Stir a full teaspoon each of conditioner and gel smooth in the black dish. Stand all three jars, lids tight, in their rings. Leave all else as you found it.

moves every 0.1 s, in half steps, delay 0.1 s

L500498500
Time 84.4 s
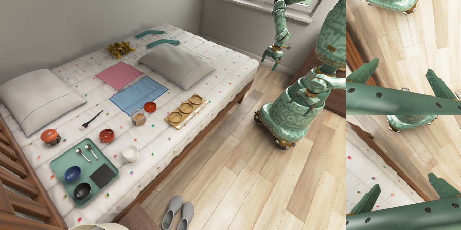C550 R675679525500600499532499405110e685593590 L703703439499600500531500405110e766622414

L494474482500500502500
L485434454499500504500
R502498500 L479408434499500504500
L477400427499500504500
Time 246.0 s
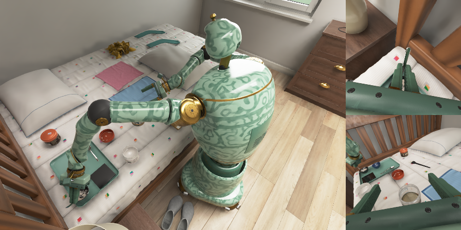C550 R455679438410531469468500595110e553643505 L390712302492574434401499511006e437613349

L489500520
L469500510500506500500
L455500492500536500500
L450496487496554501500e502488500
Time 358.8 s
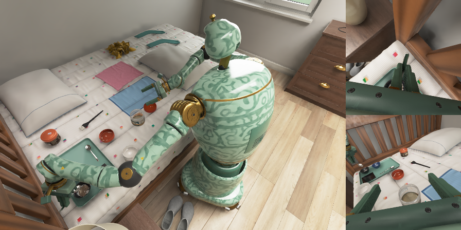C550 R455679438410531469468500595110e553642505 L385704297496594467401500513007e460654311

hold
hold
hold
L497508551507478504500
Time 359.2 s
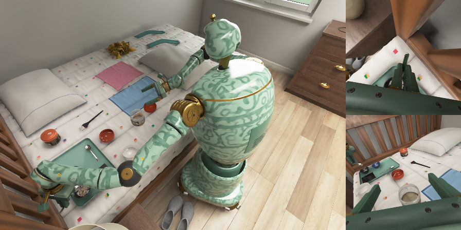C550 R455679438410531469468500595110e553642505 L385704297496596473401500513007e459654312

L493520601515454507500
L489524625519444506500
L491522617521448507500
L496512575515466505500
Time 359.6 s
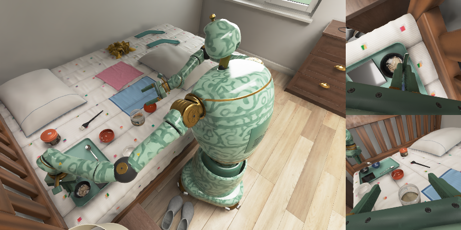C550 R455680438410531470468500595110e553642505 L383708317499598482402496482007e456653315

L500504529
hold
hold
R502516511472514480500 L495510550507476504500
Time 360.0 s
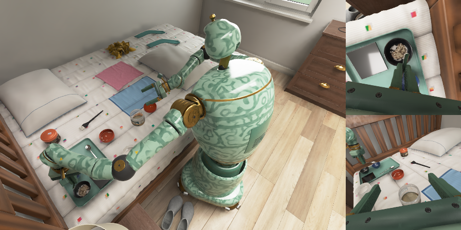C550 R455679438410531469468500595110e553642505 L382710323499599486404495472007e454651316

R504530521444528457500 L490520602515454507500e476492526
R505538526435536451500 L487524624519446508500e476508534
R505538524435540451500 L487530626521444509500
R505538524437544452500 L486544620521446509500
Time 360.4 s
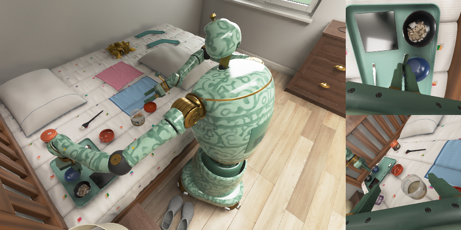C550 R456686442415545473493542590110e553643505 L380714343498600496418496443007e450651321

R505536526439546452500 L487552610519452508500
R505536526443550453500 L491548568511472504500
R505536524445554453500 L496538528505490503500
R508534522446556456500 L499530504
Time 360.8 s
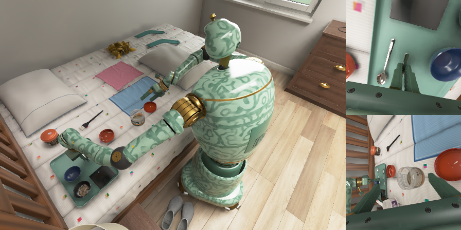C550 R457695448427564477547572551110e552644504 L378725362494600505437500422007e448662331

R507536524450560456500 L500524500
R507536526454564457500 L500518500
R507534526456566458500 L500514500
R507534526459570461500e483500484
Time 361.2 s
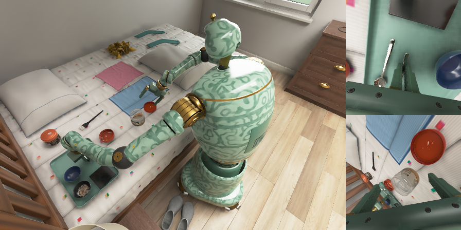C550 R458702453439577482578563502110e551645503 L378729362494600505437500422007e448664332

R507534524463572461500e479496481 L502500500
R507534524467574462500e478498479
R507534526469576465500e478500479
R509534526473578465500e476500476
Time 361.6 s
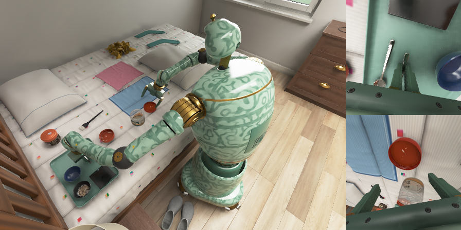C550 R459710458454588488577532445110e547646499 L378730362494600505437500422007e448665332

R509532526475580466500e475500472
R507530524479582467500e474500468
R507528524486578470500e475500466
R505518515492550482500e482500478 L500500500
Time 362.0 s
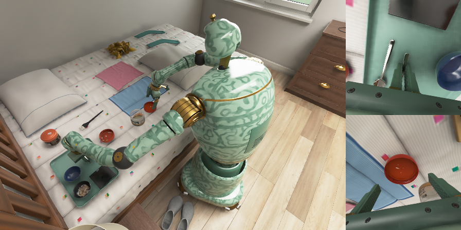C550 R460717464472596493535504407110e542646493 L378730362494600505437500422007e448665332

R503504505
hold
hold
R495530495 L500498498500500500515
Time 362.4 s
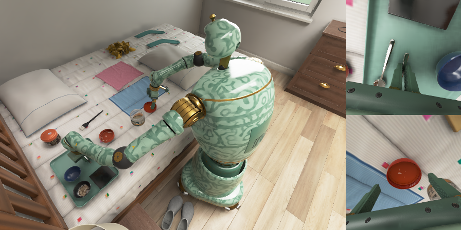C550 R461718465476597494522500402110e540646491 L378730362494600505437500422007e448665333

R490558492
R489556494
R493536496 L502496500
R497516497 L502476498
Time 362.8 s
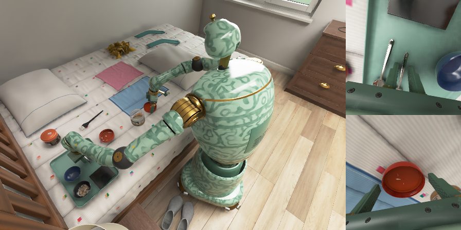C550 R459729464477597494522500402110e538653485 L378730362494600505437500422022e448665332

L503456497
L505446497
L505450497
L502470498
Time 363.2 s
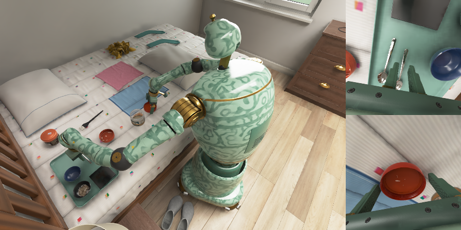C550 R458729464476597495522500402110e538654485 L379720361493600505437500422022e448659328

L502488500
hold
hold
R500500500500500500460
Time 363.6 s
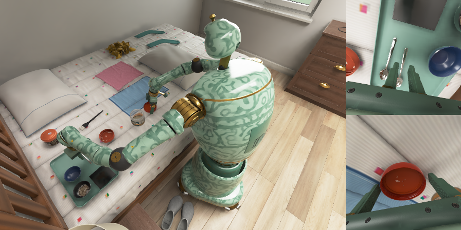C550 R458730464476597495522500402110e538654485 L379719361494600505437500422022e448658328

hold
hold
R502498498
hold
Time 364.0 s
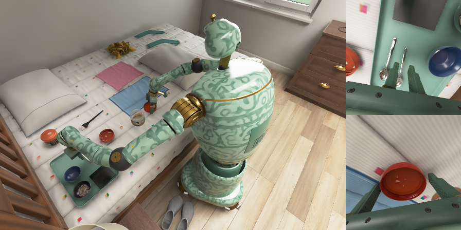C550 R458730464476597494522500402110e538654484 L379719361494600505437500422022e448658328

hold
hold
hold
hold
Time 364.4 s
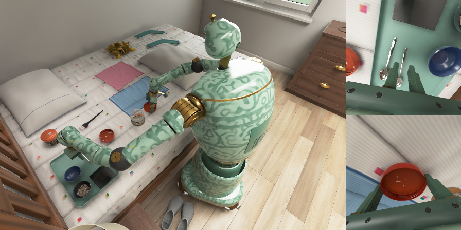C550 R459730464476597494522500402093e538654485 L379719361494600505437500422022e448658328

hold
R500470500 L536478534509486488507
R502438500500502502500 L570456572518470475515
R511414504492514509500 L588444586521464468500
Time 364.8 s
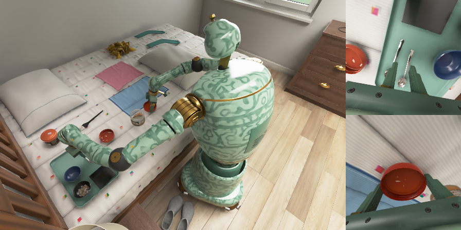C550 R458726464476597495522500402093e538653485 L383716366499600509443507418037e448658327

R523408509480528518500e549444578 L589446589522464466507
R535404516465540527500 L589444589520466463500
R547400518452550533500 L589444589519466461507
R551400519443552535500 L589442589517466459500
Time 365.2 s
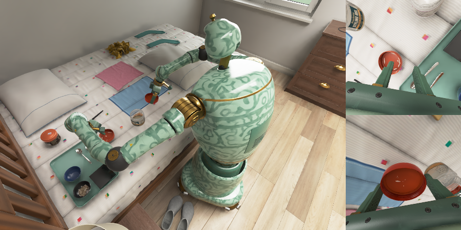C550 R464706466459590486500484401093e548642501 L402705385518595526469530410051e447651325

R551398519439550534500 L587442588513468458508
R551398519434546531500 L587442588511470457500
R553396520431542528500 L589442589512470455507e495514513
R553398520427536525500 L589440589510472455500
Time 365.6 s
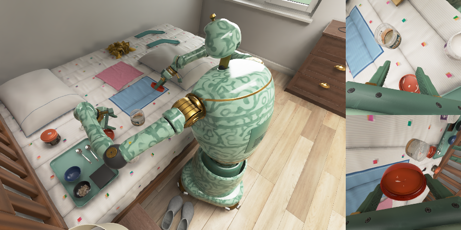C550 R475685471432567470476441423093e574641518 L420693404537584540502542409066e446648326

R553396520425532525500 L585440588508474455507
R555396522422526522500e610518510 L585440588506476452500
R557394522420520522500 L586440586504476452508
R554394524418516521500 L586440586502478451500
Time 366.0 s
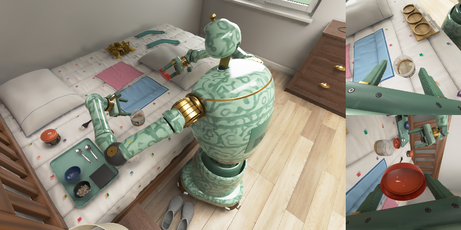C550 R487663475416534458476407472093e599646522 L438681422553567552533541415081e445653330

R552400524422512518500 L587438588503480449507
R533436517452506512500 L585438588501482449500
R513476507482502506500 L584438586501484449507e496544554
R500496500495500503500 L584436586499486447500e499548561
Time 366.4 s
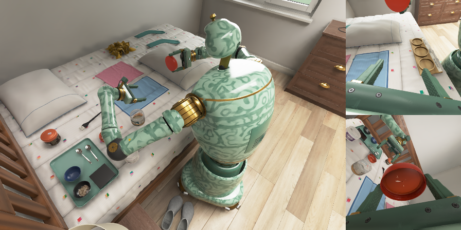C550 R495646479411506455485402515093e614651520 L456668440566545560556524421095e443659339

L584438584499490447508
L584436584497492448500
L582436583497494448507
L582438583497496448500
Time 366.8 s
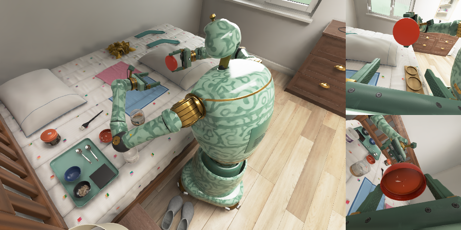C550 R495646479411505455486402517093e615653520 L473655458574520564566499425110e442668353

L577442578496496450500
L549462547497498467500
R502498498 L519484516
hold
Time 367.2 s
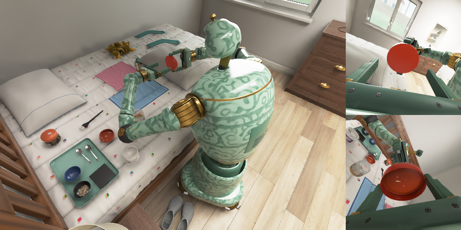C550 R495646479411505455486402517093e615653520 L486646471576500565563478426110e445674368

hold
L523502517
L544504534
L549502539
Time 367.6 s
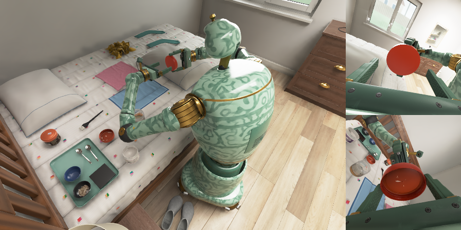C550 R495646479411505455486402517093e615653520 L490647475576500565563478426110e445675372

L541500536
L531498525e510508531
L523498517
L512500509
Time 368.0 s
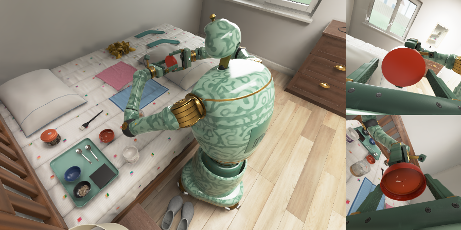C550 R495646479411505455486402517093e615653520 L497647480576500565563478426110e447676378

hold
hold
L500498498500500500460
hold
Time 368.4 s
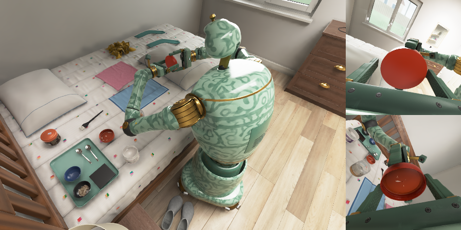C550 R495646479411505455486402517093e615653520 L497647481576500565564478426109e447677380

hold
hold
hold
hold
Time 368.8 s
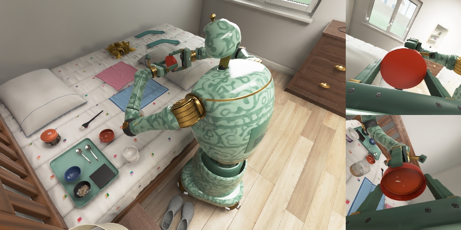C550 R495646479411505455486402517093e615653520 L498647481576500565563478426093e447677380

R500498498500500500517
hold
hold
hold
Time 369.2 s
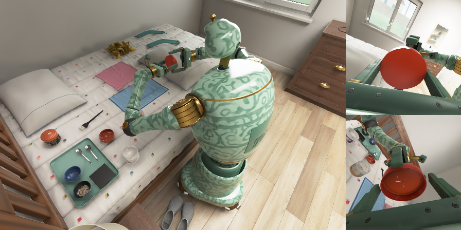C550 R495646479411505455486402517110e615653520 L497647481576500565563478426093e447676380

R515498507
R539496519
R560496527
R565496530
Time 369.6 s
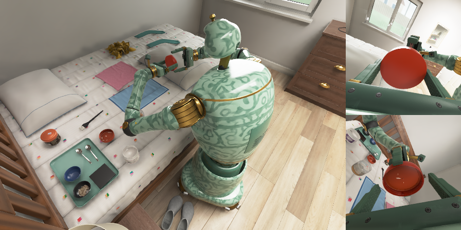C550 R501646482411505455486402517110e619654519 L497647481576500565563478426093e447676380

R548496523
R523496509
hold
hold
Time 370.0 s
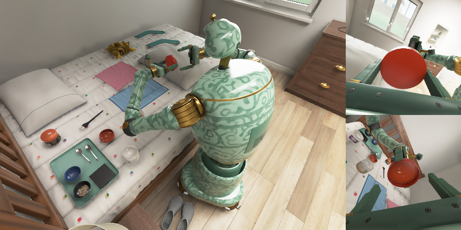C550 R509645486411505455486402517110e629655515 L497647481576500565563478426093e447676380

hold
R517524506522490482500 L471534473489506522500
R536550514546482465500 L440568446478512544500
R545560518556480457500 L421580430472514555500
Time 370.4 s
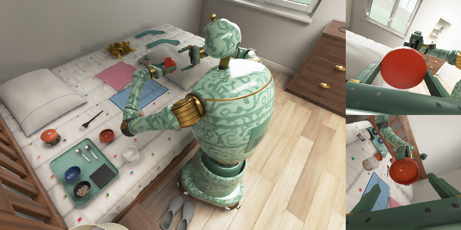C550 R511649487414518452477403505110e629654516 L493652478577511563564481425093e446675378

R549560519557482455500 L421580430469514557500
R550560523557482455500 L419582431469514557500
R550558525557480455500 L417580431470514555500
R549556527557478455500 L415580428469514557500
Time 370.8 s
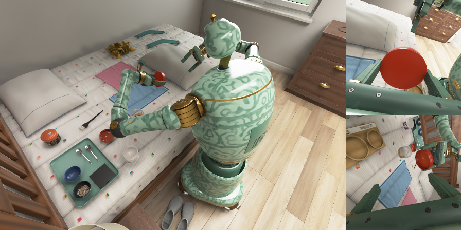C550 R521662491433561458451421463110e630643518 L477669463570552549562490422093e438661368

R549554527557480455500e468462514 L413578428469516557500
R551552527557480455500 L413578428469516557500
R553550530559480455500 L411576428469514557500e496482483
R551548529559480455500 L411576428471514557500
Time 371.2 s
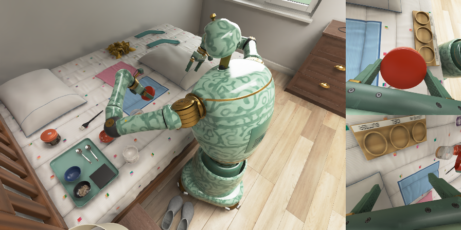C550 R532674497462591483440462430110e624636521 L459686449546584528556497417093e436653363

R547542529554482458500 L409572427471514557500
R531524519535488473500 L409568427469514557500
L416562433472514553500
L448538458482508535500
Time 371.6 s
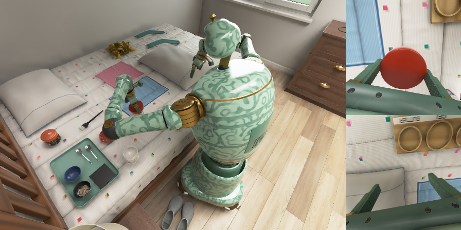C550 R539681502485598509443499418110e616633523 L440701434510599506548500412093e435651359

L479514483
hold
L500498498
L504500499500500498500
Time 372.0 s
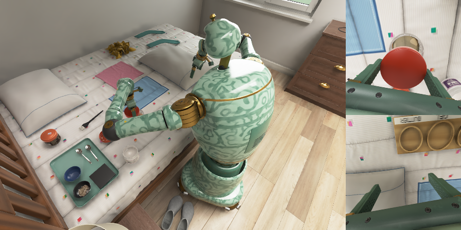C550 R539681502485598510444500417110e615632523 L435705430500600500546500411093e436652358

L514506503507500487500
L523514509511500476500
L521520509510500482500
L515522505
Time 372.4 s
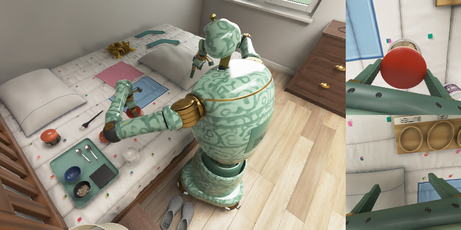C550 R539681502485598510444500417110e615632523 L439707432511599506546500411093e436654356

L515516505
L515510505497500503500
L509512504493500515500
L503514503489500522500
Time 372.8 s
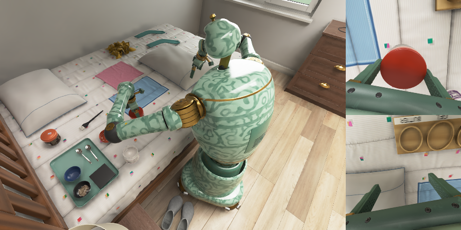C550 R539681502485598510444500417110e615632523 L441711433507600504546500411093e437655358

L502518500490500516500
L500518498
L500512498
hold
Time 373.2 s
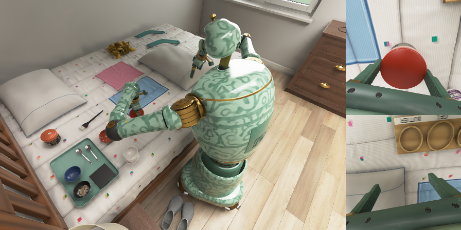C550 R539681502485598510444500417110e615632523 L441713433499600501546501411093e437656361

hold
hold
L501508496498548500500
L501508496498594500500
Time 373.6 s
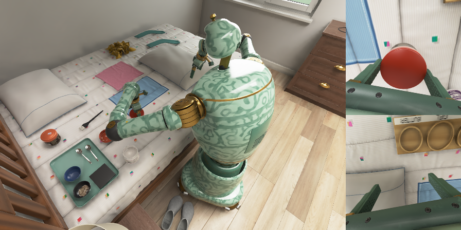C550 R539681502485598509444500417110e615632523 L441713433499600501543501410093e437656360

L501508496498612498500e506520499
L501508494498614500500
L501508494498616500500
L501508494496614499500
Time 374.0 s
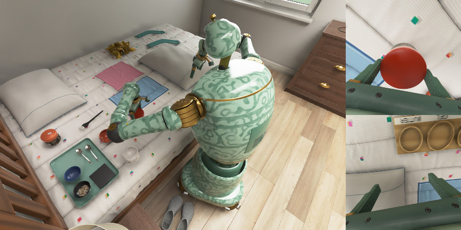C550 R539681502485598509443500417110e615632523 L441713433499600502464501407093e438659360

L499508494498614500500
L499508494498614500500
L497508495498616502500
L497506497498616502500
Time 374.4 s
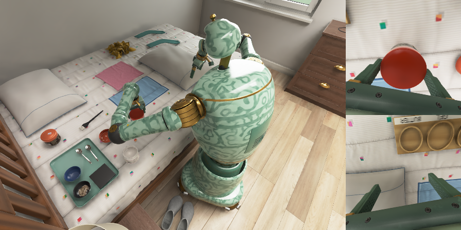C550 R539681502485598510444500417110e615632523 L441713433500600501406501465093e438661359

L497506497498614502500e510520502
L498506498500616500500
L498506498500614500500
L498506498500614502500
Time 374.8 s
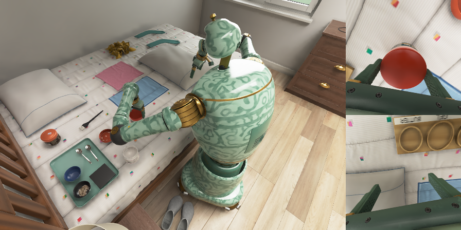C550 R539681502485598509444499417110e615632523 L441714432501600501411500546093e440664360

L498506500500614500500
L498506500500616500500
L498506502500616500500e510522502
L500506500500614500500
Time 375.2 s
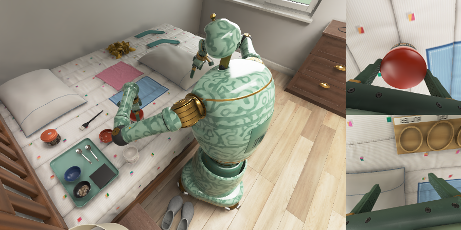C550 R539681502485598509444500417110e615632523 L441714432500600500475500597093e441666360

L500506500500614500500
L502506500500616498500
L502504500500616498500e514524503
L504504501500614498500
